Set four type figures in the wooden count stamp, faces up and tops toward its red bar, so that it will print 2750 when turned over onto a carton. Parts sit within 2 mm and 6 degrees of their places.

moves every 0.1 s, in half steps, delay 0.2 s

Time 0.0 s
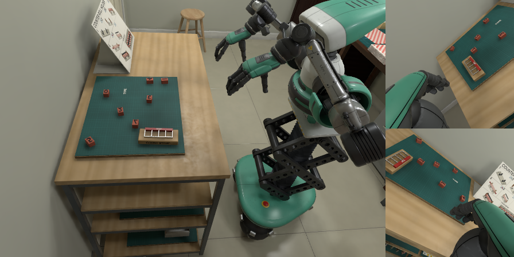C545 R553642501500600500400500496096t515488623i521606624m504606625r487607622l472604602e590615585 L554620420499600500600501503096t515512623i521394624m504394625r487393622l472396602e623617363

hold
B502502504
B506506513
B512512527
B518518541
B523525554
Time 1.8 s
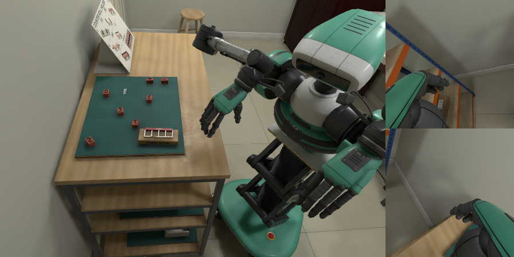C545 R539642391500600501419501441096t515488623i521606624m504606625r487607622l472604602e522615482 L585620325499600500581501558096t515512623i521394624m504394625r487393622l472396602e674618317

hold
hold
R500498506
hold
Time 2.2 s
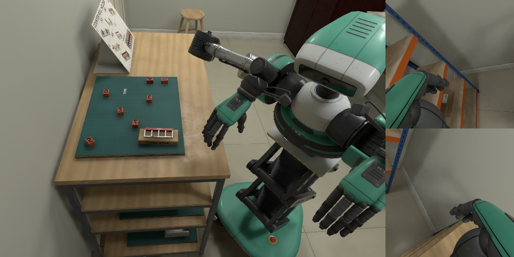C545 R539642386500600501421500438096t515488623i521606624m504606625r487607622l472604602e520615475 L588620322499600500579501561096t515512623i521394624m504394625r487393622l472396602e677618316

hold
hold
hold
hold
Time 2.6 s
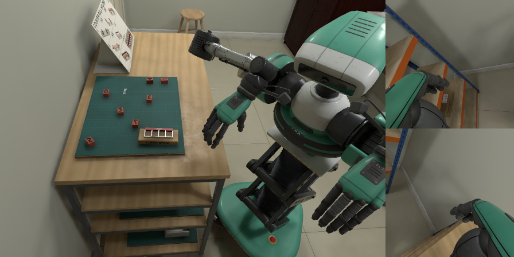C545 R540642386500600500421500438096t515488623i521606624m504606625r487607622l472604602e520615476 L588620321499600500579501561096t515512623i521394624m504394625r487393622l472396602e677617316

hold
Ri499500500m500493500r500499500
Ri497500500m500467494r500480501l501492504
Ri495500500m501444473r501448487l503463506
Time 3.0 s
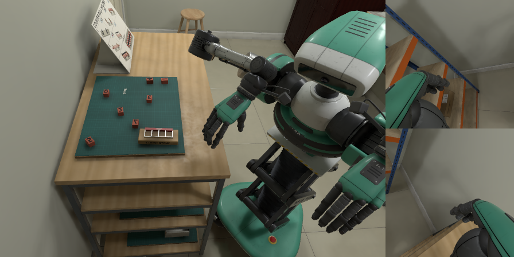C545 R539642387500600500421500438096t515488623i521606624m504605625r487607622l472604602e520615476 L588620322499600500579501561096t515512623i521394624m504394625r487393622l472396602e677617316

Ri495500500m502448456r502437457l507439486
Rm501470460r502456447l507444457
Rr502484459l505472452
Rm501498492r501498486l501496470
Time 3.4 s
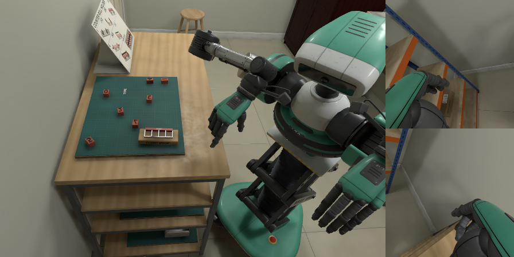C545 R539642387500600500421500438072t515488623i516605624m505545586r489541585l478543591e520615476 L588620322499600500579501561096t515512623i521394624m504394625r487393622l472396602e677617316

Rm501500494r500500498l500501493
Rr500500498l500500498
R502500500500500498500m500500497r500501496
R504504499500502494500
